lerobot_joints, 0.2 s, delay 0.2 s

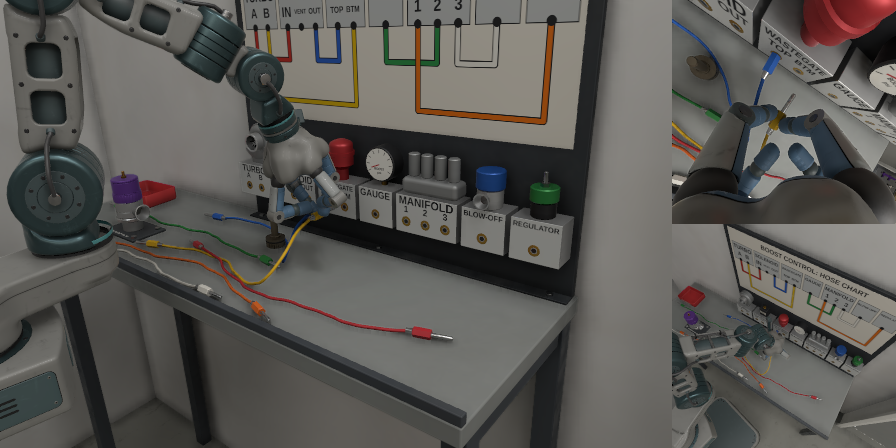R joints -14 33 -1 127 -9 31 79, 596 -40 105, 40 0 -92, -3 -100 -2, 26, tips 0 -25 161, 3 0 153, 0 20 124, -21 0 124. Torso joints 561. Base. Camera 60 -771 431, 57 74 -36, 78 -63 -5
{"j1.pos": -14.2, "j2.pos": 33.3, "j3.pos": -0.7, "j4.pos": 127.1, "j5.pos": -9.0, "j6.pos": 31.1, "j7.pos": 78.8, "grip.pos": 16, "thumb_x.pos": 0.0, "thumb_y.pos": -25.1, "thumb_z.pos": 161.5, "index_x.pos": 3.3, "index_y.pos": 0.0, "index_z.pos": 152.8, "middle_x.pos": 0.0, "middle_y.pos": 20.4, "middle_z.pos": 124.0, "ring_x.pos": -20.7, "ring_y.pos": 0.0, "ring_z.pos": 124.5, "t1.pos": 561.0, "forward.pos": 0.0, "left.pos": 0.0, "turn_left.pos": 0.0}

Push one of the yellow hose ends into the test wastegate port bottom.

{"j1.pos": -13.1, "j2.pos": 30.6, "j3.pos": 4.1, "j4.pos": 123.6, "j5.pos": -9.9, "j6.pos": 31.7, "j7.pos": 72.8, "grip.pos": 7, "thumb_x.pos": 0.0, "thumb_y.pos": -13.5, "thumb_z.pos": 157.4, "index_x.pos": 0.1, "index_y.pos": 0.0, "index_z.pos": 151.7, "middle_x.pos": 0.0, "middle_y.pos": 21.2, "middle_z.pos": 124.7, "ring_x.pos": -20.5, "ring_y.pos": 0.0, "ring_z.pos": 123.9, "t1.pos": 561.0, "forward.pos": 0.0, "left.pos": 0.0, "turn_left.pos": 0.0}
